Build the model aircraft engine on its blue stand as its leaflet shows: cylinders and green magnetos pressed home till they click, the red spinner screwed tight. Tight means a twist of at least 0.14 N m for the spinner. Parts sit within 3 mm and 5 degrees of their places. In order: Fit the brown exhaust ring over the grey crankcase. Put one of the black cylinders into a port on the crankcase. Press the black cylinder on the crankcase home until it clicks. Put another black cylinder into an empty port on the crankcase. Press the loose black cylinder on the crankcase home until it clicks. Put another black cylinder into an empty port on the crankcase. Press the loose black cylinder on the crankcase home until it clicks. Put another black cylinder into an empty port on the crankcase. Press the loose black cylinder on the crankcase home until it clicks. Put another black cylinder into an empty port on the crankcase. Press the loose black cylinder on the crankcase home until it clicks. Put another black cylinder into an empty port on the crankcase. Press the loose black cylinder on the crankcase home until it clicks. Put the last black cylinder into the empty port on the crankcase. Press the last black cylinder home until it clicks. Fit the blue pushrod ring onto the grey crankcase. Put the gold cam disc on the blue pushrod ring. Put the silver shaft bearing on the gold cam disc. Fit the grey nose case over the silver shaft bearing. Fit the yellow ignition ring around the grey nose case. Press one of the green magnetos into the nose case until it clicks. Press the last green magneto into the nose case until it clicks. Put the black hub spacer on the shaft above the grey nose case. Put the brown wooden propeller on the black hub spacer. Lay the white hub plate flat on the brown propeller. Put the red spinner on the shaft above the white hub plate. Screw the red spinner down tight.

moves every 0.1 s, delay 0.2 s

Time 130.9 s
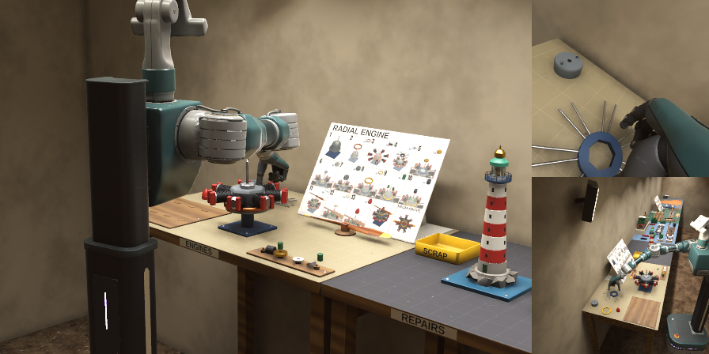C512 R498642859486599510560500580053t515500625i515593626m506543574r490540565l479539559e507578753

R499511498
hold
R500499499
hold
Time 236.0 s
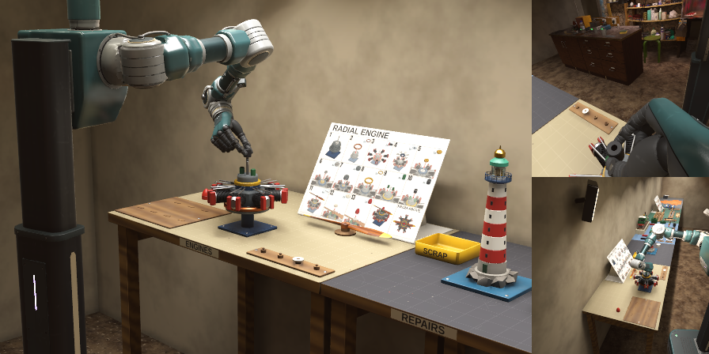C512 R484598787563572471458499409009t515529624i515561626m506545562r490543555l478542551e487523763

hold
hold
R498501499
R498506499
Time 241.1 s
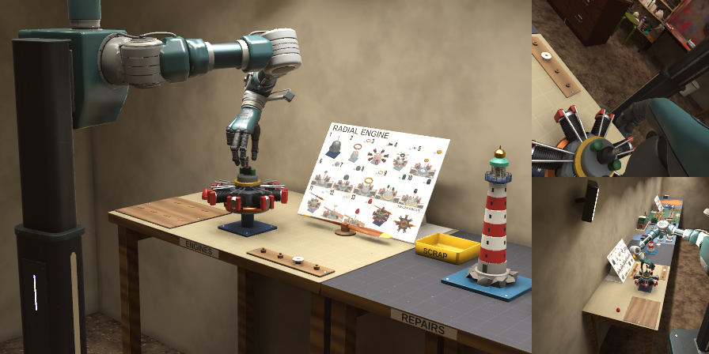C512 R485602787500600500458500409067t515507624i524590626m506589625r490540565l479539559e505527738

hold
hold
R498505500
R498511500
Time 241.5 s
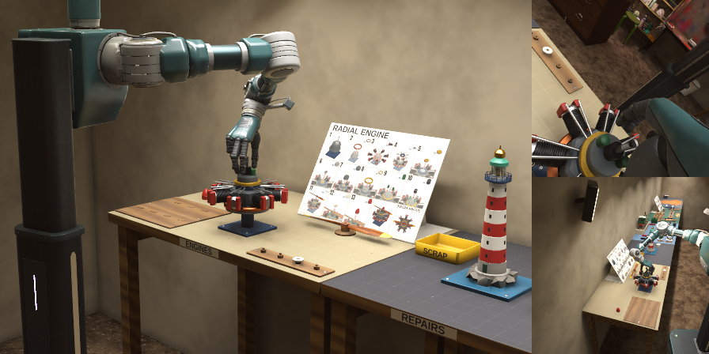C512 R485608787500600500458500409070t515505624i524590626m506589625r490540566l479539560e505528739

R499514499
R499512499
R499508499
hold
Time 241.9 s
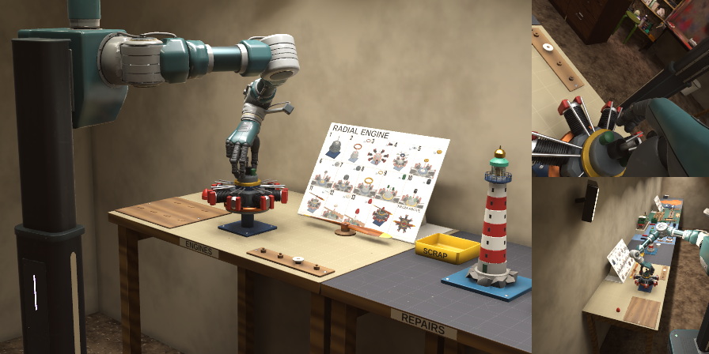C512 R485611787500600500458500409070t515505624i524590626m506589625r490540566l479539560e504530740

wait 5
R499499500
hold
hold
hold
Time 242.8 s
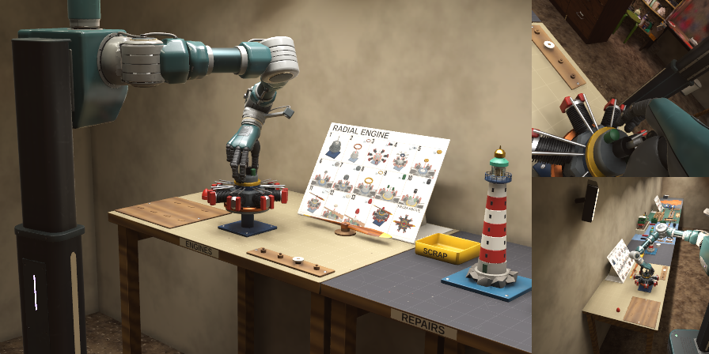C512 R485614787500600500458500409070t515505624i524590626m506589625r490540566l479539560e504531740

Rt500506500i500497500m500495500
hold
Rt500505500i500497500m500495500
Rt500505500i500497500m500495500
Ri500496500m500495500
Rt500504500i500496500m500495500
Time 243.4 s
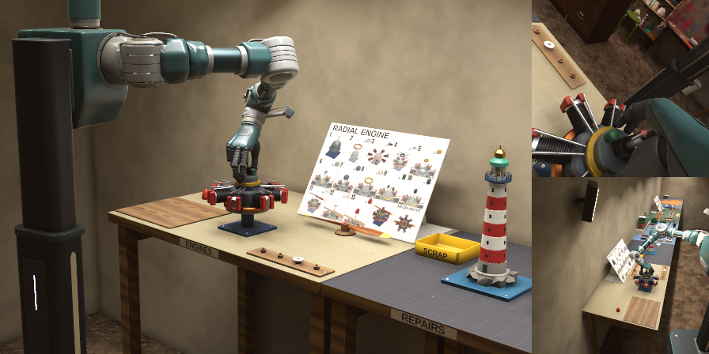C512 R485614787500600500458500409061t515510624i524587626m506584625r490540566l479539560e504531740

Rt500499500i500496500m501500500
Ri500496500
Ri500495500
Ri500499500
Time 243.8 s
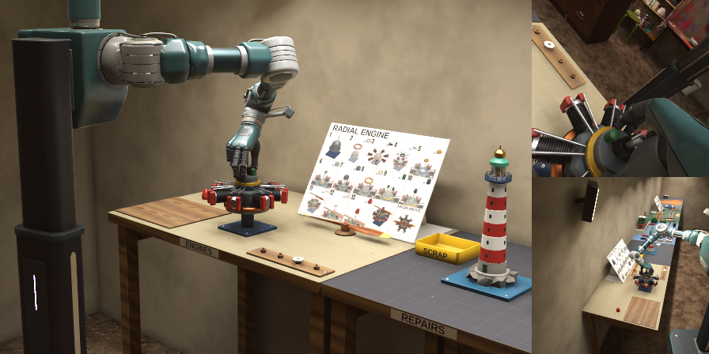C512 R485614787500600500458500409055t515511624i524582626m506581626r490540566l479539560e504531740

Rt500506500i500499500m499498500r500500499l500500499
Rt501510499i500497499m499495499r500500497l500500498
Rt501513499i499495499m499494499l501500497
Rr500500497
Rt501512499i499493500m500493499r500500497l501501497
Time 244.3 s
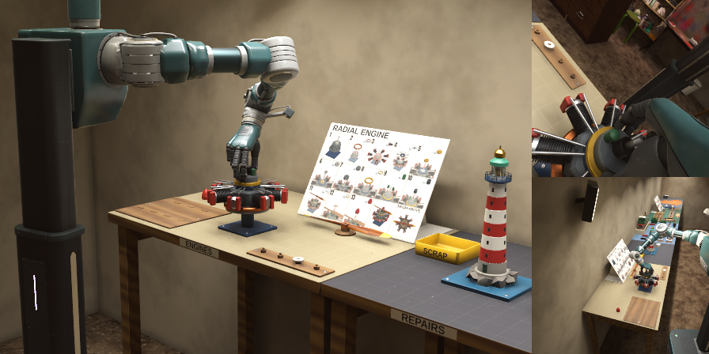C512 R485614787500600500458500409054t515512624i524580626m506581625r490540565l479539559e504531740

Rr500500497
Rt500512499r500500497l500500498
Rr500500497l500500498
hold
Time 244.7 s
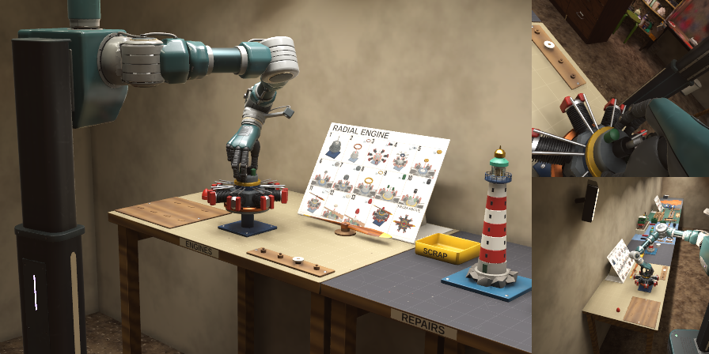C512 R485614787500600500458500409052t515512624i524580626m506580625r490540561l479540555e504531740

R499499499500501500500r500501498l500501498
R499499499500502500500
R498499499500504500500
R498499499500505500500r500501499l500501499
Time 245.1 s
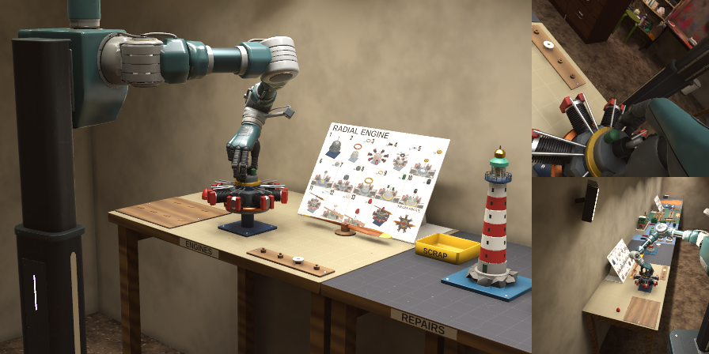C512 R485614787500600500457500410052t515512624i524579626m506580625r490541558l479541553e504531740

R498500499501505500500
R498500499501504500500
Rr499501499l500500499
hold
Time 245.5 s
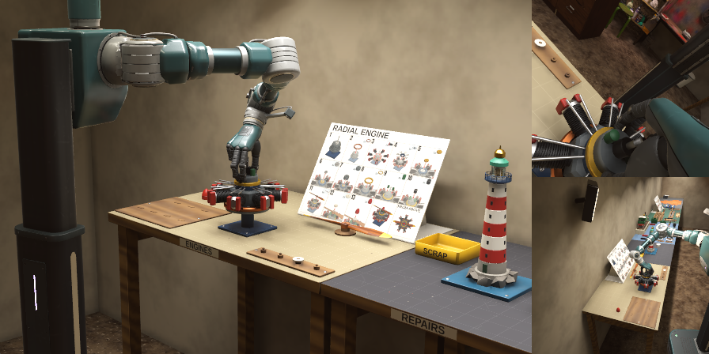C512 R485614787500600500451500413052t514512624i524579626m506579625r490542557l478542551e505532739

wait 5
Rt500507500i500497500m500497500
R498499499t500501500i500499500m500499500
R498498499t500499500i500501500m500501500
R499497499t500499500i500502500m500502500
R499490500500501499500t500499500i500503500m500503500
R499480500t500498500i500503500m500503500
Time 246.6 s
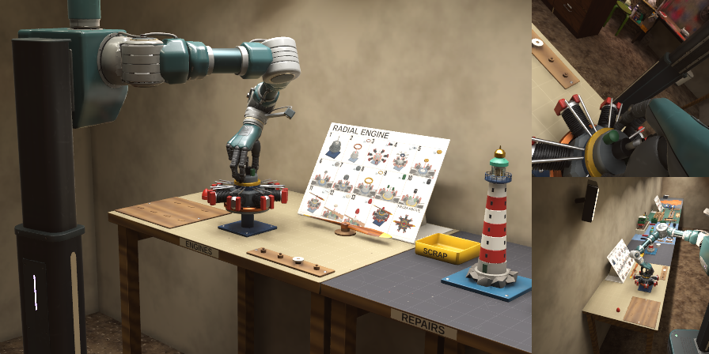C512 R485614787499600500450500413055t514510624i524580626m506580626r490542556l478542551e505532738

R499466500t500493500i500508500m500508500r500500503l500499503
R500458499499498500500t501495500r500499504
R508463498499488500500r501497504l501498506
R517477497500478500500r500499505e498486502
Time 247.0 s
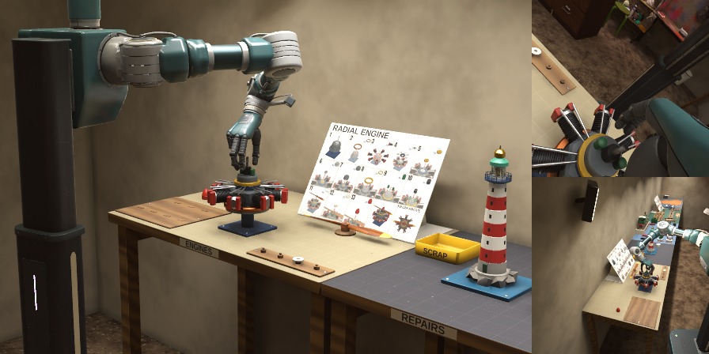C512 R485606787500600501449501414063t514507625i524585626m506585626r490542557l478541551e506528737

R523495496500471500500r500500504l500500503e497491505
R526508496500467500500r500501503l500500502e498498504
R527514495499465500500r500500502
R527515494500465500500r500500502l501500501
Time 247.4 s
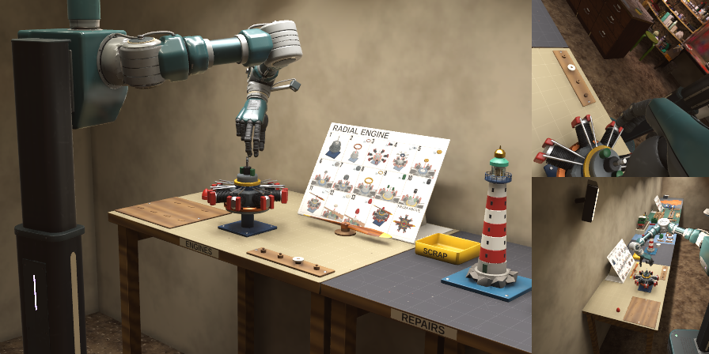C512 R493596786500600500481500402070t515504624i524589626m506589626r490540563l478540557e506521736

R526515494500466500500l501500501
R527515495500466500500r500500501
R527515495500465499500
R527516495500465499500
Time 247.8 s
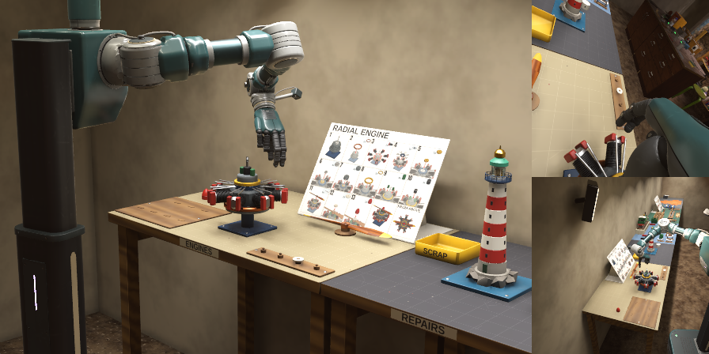C512 R504602784499600500526500404070t515504624i524589626m506589626r490541565l479540559e506522735

R527515495500466500500
R526515495500466501500
R526515495501465500500e509510470
R527515495501465500500e510517462
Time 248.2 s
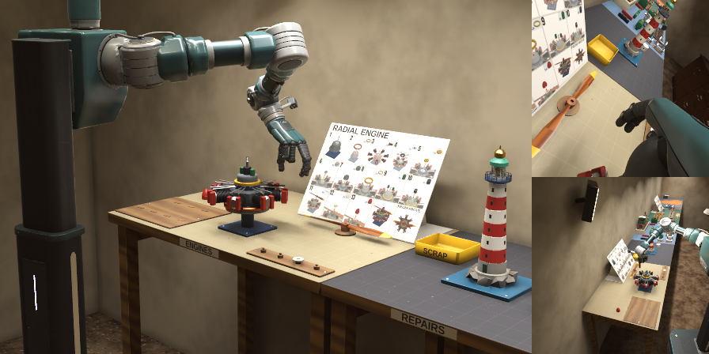C512 R518610782500600500575500434070t515504624i524589626m506589626r490540566l479539559e509523728

R527515494501466500500e507514463
R527516495501466500500e505511465
R526515496501465500500e504513463
R527514495501465500500
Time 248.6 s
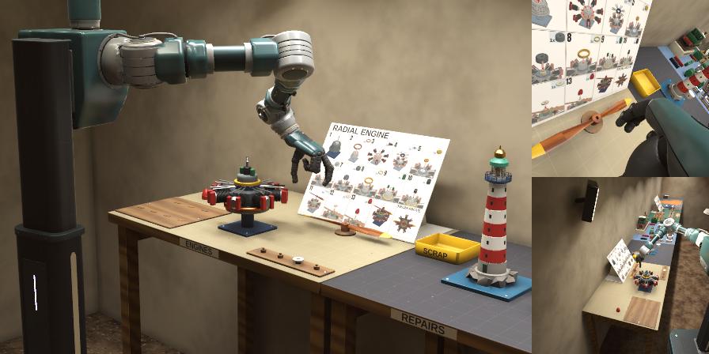C512 R530617780500600500598500479070t515504624i524589626m506589626r490540566l479539559e513527714

R527515494501466500500
R527515495501466500500
R526515495501467500500e498510478
R524514495500470501500e498511483
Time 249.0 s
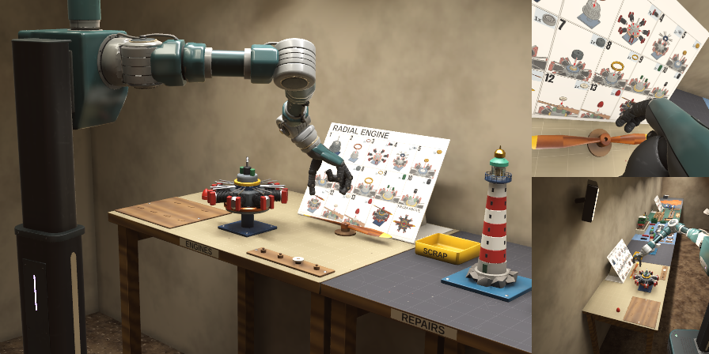C512 R541622779500600500597500524070t515504624i524589626m506589626r490540566l479539559e514531700

R519510496501476501500e499508492
R513506498501483500500e499505496
R506502499501491499500e500503500
hold
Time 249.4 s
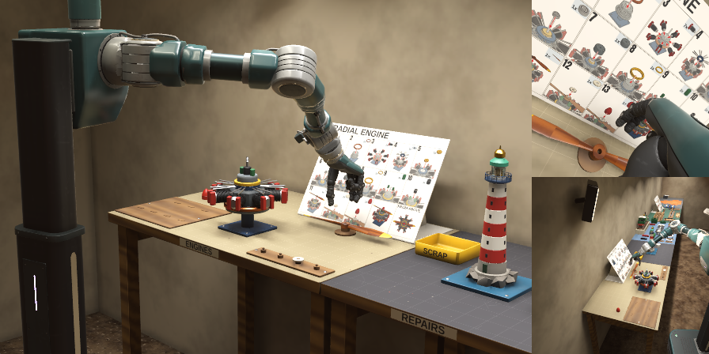C512 R552628777499600500575501566070t515504624i524589626m506589626r490540566l479539559e513534694

R499499499
hold
R499500499t500503500i500499500m500497500
R499504500t500508500i500494500m500492500
R498509501t500512500i500490500m500488500
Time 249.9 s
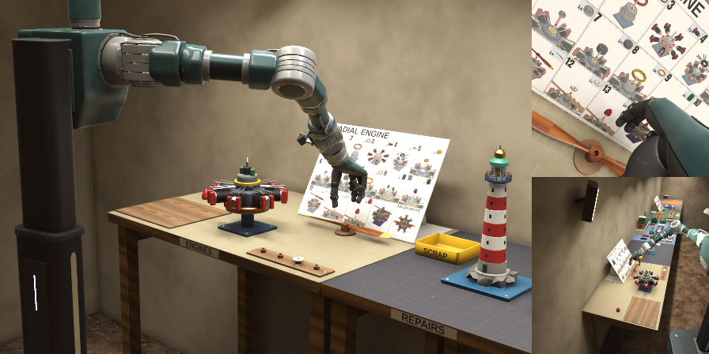C512 R553629777500600500572500569070t515504624i524589626m506589626r490540566l479539559e513535693

R498512502500499500500t500511500i500490500m500488500
R499512502t500510500i500489500m500493500
R499513501500499500500t500508500i500494500m500494500
R500514500t500502500i500495500
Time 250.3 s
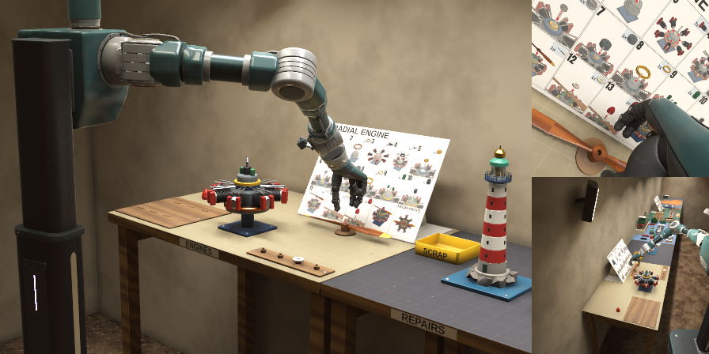C512 R554632777500600500572500570048t515515625i524580626m506577626r490540566l479539559e513536695

R499517500t500499500m500499500
R499519500t500504499i500495499m500497499r500500499
R498518500t500502500i500499500m500499500r500499500
R498515499r500500501
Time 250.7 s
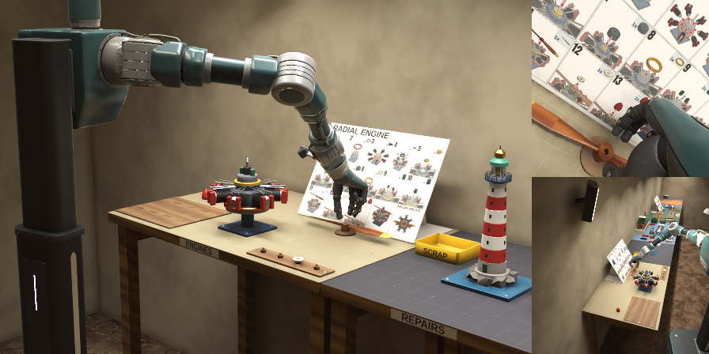C512 R554639778499600500571500570037t515520625i524572626m506572626r490540566l479539559e513540699

R498508499i500501500r500500501
hold
hold
R498500499
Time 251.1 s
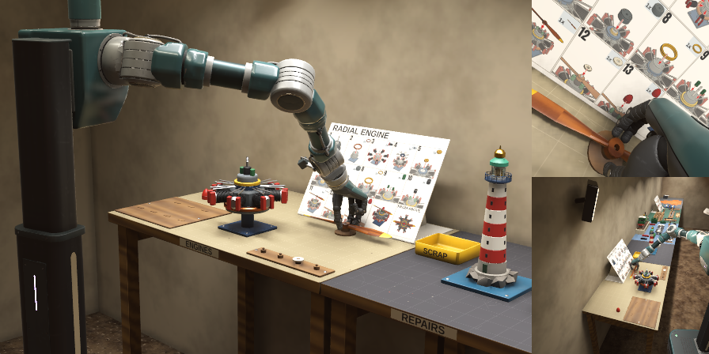C512 R554646778499600500571500570033t515522625i524571626m506571626r490540566l479539559e513543701

Rt500503500i500497500m500497500
Rt500506500i500495500m500494500
Ri500495500
Rt500505500i500495500m500494500
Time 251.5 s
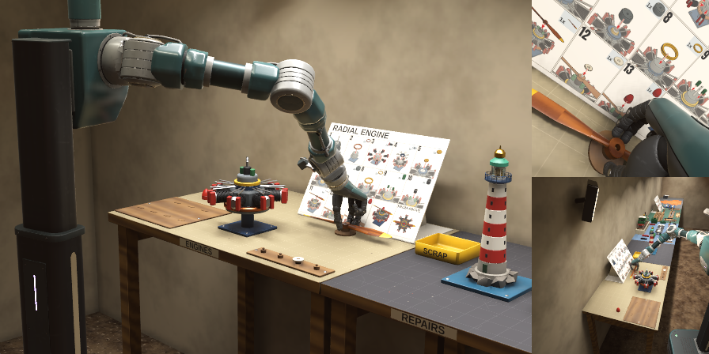C512 R554646778500600500571500570030t515524625i524569625m506569626r490540566l479539559e513543701

Rt500505500i500495500m500494500
Rt499500500i500499500m500494500
Rt500502499i500498499m500499499
Rt501509498i499495499m500497498r500500499
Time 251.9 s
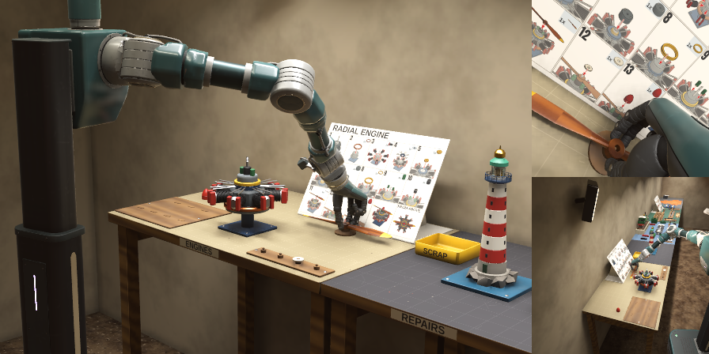C512 R554646778500600500571500570020t515528625i524564626m506562626r490540566l479539559e513543701

Rt501516496i499492498m500495497r500500497l500500497
Rt501517495i499492498m500493497
R499498500i499491497r500500497
R499492500t502516495i498490497m500492497r500500497l501501498
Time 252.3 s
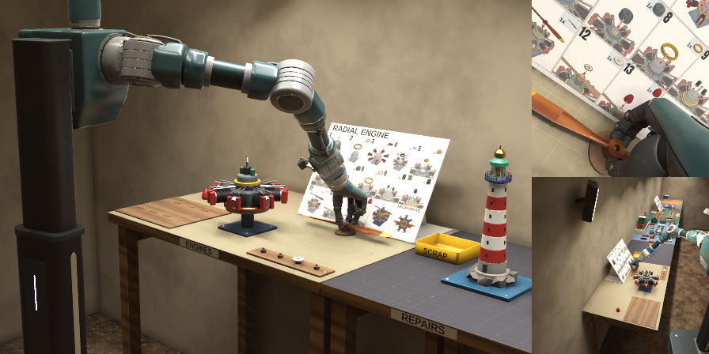C512 R554646778500600500571500570018t515529625i524564626m506561625r490540564l479540558e513543701

R498484500r500500497l501501498
R497476499t502516495r500500497l500501498
R496469500r500500497l500500498
R492459501l500500498
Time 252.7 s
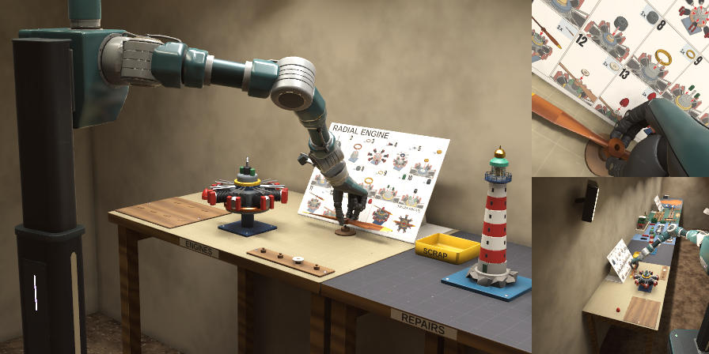C512 R554642778500600500571500570018t515530624i524564626m506561625r490540561l479540555e513542700

R485452502r500501498l500501498
R473451503500501500500t502517495i498489497r500501498l500501498
R463455504500502500500
R455463506499503500500e499490488
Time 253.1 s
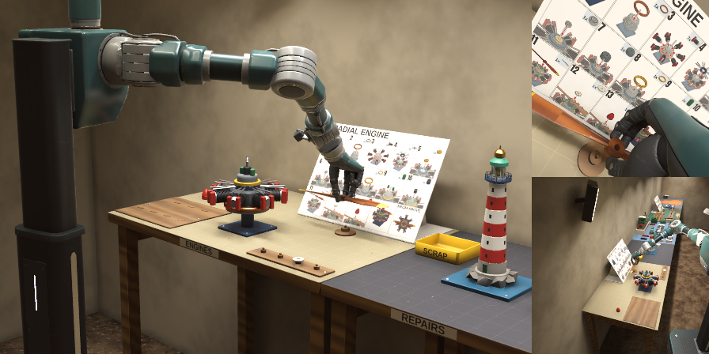C512 R550624778500600500571500570018t515530624i524564626m506561625r490541558l479541552e513535692

R449471507499503500500t502518495r499501499e500492495
R446475508500503500500e499495500
R445477507500503501500e500495504
R444478507500503501500r500502499
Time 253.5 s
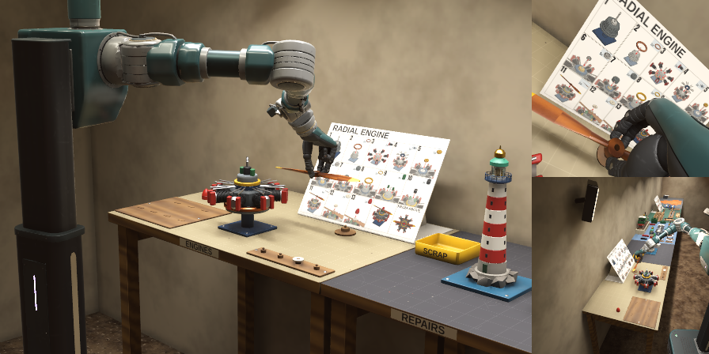C512 R530609781500600500574500567018t515530624i524564626m506561625r490541556l478542551e512530686

R444478508500503500500
R444478508500503500500
R446478508500503500500
R450482507500503500500e502491530
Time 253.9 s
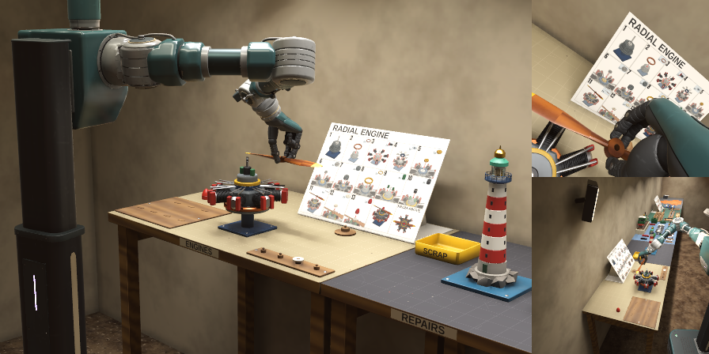C512 R507599784500600501577499563018t515530624i524564626m506561625r490543556l478542551e513529690

R456489506499502501500e501492530
R470501503499501501500e500498522
R485510501500501500500e500502513
R495509499e500503504
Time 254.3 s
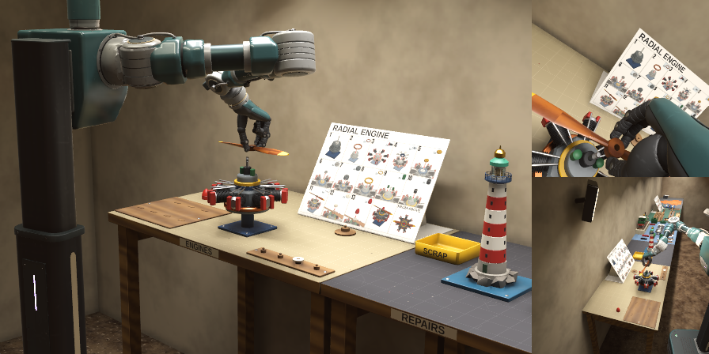C512 R487593786499600500580500561018t515530624i524564626m506561625r490543556l478542551e513525703

R498504499
hold
hold
hold
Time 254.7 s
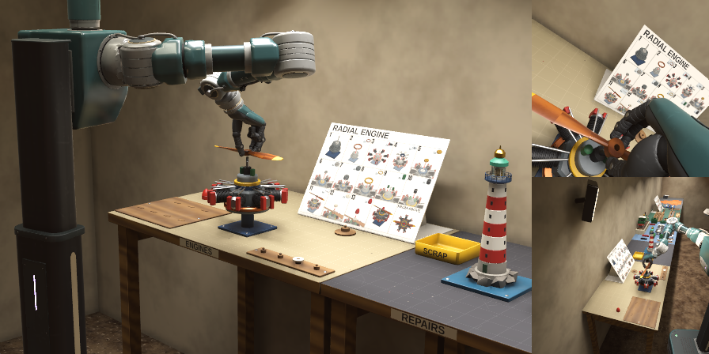C512 R485597786500600500580500560018t515530624i524564626m506561625r490543556l478542551e513526706

hold
hold
R499499501
hold
Rt503518494
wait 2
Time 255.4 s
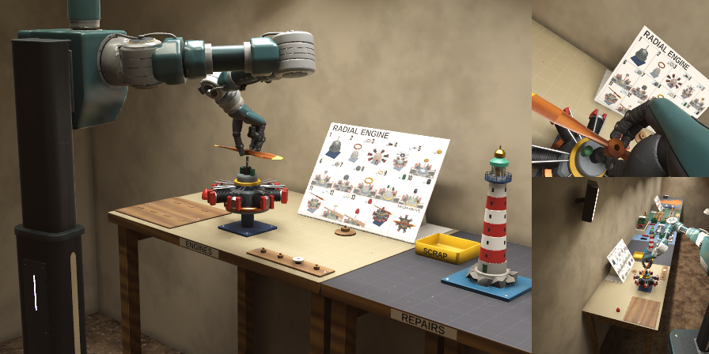C512 R485596787499600500580500560018t515530624i524564626m506561625r490543556l478542551e513526707

R498500499
R499501499501500500500
R499501499502501501500
R499501499503501501500
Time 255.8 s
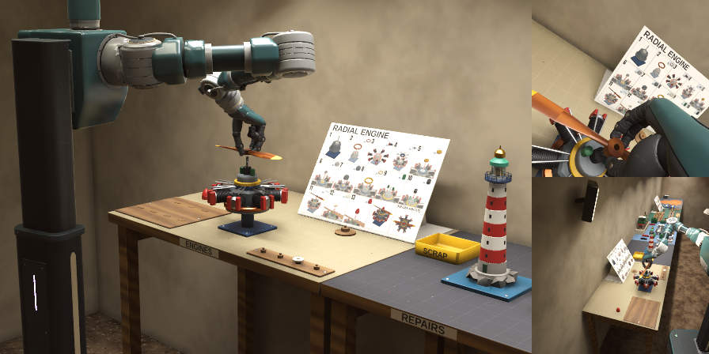C512 R485596787499600500580500560017t516530624i524564626m506561625r490543556l478542551e513526707

R499501499
R499502499
R499503499
R498503500
